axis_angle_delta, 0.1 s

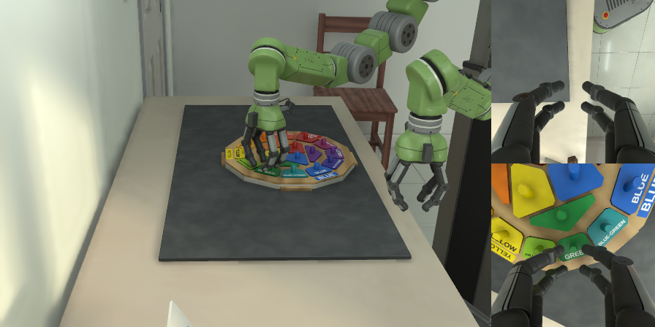R 635 -54 55, 0 0 -100, -30 95 0, 25, tips 18 -20 147, 18 21 147, -18 17 146, -18 -17 146. L 501 307 95, 0 0 -100, -89 46 0, 26, tips 19 21 146, 18 -21 147, -18 -21 146, -18 21 146. Base. Camera 1261 1057 632, -42 -81 -42, -89 45 2

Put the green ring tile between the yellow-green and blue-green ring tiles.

right position: -0.5 0.7 1.9; rotation: -0.02 0.03 1.00 2.0; gripper: 2.6; thumb: 0.0 -0.1 0.0; index: 0.0 0.0 0.0; middle: 0.0 0.4 0.0; ring: 0.0 -0.4 0.0
left position: 0.0 0.0 0.0; gripper: 2.6; thumb: 0.0 0.1 0.0; index: 0.0 0.0 0.0; middle: 0.0 0.0 0.0; ring: 0.0 0.0 0.0
base: 0.0 0.0 0.0
